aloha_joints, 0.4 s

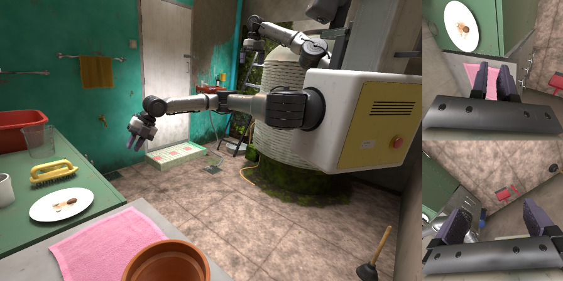R joints 123 -19 -119 16 -43 110 -144, 592 72 520, 0 0 -100, 0 -100 0, 94. L joints 84 0 93 108 98 58 82, 319 668 182, -14 49 -86, 14 -85 -51, 18. Torso joints 378. Base. Camera -454 614 497, 89 -30 -35, -29 -95 7
[1.458, -0.004, 1.631, 1.881, 1.719, 1.015, 1.435, 0.19, 2.149, -0.337, -2.078, 0.282, -0.754, 1.915, -2.521, 1.00, 0.378, 0.000, 0.000, 0.000]

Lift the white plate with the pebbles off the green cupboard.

[1.234, 0.073, 1.712, 1.723, 1.884, 0.764, 1.583, 0.19, 2.150, -0.336, -2.077, 0.285, -0.754, 1.914, -2.520, 1.00, 0.378, 0.000, 0.000, 0.000]
